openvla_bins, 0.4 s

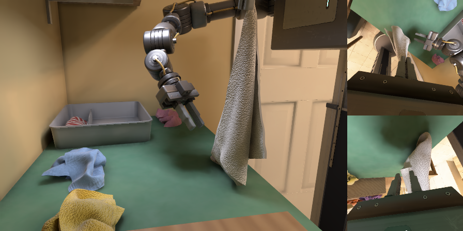R 57 22 668, 48 81 -34, 74 -16 66, 24. L 145 -225 504, -4 89 46, -62 -38 69, 3. Base. Camera 301, 0 -97 -24

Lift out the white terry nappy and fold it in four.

126 129 120 126 121 124 55 128 129 128 129 120 125 11 128 128 128
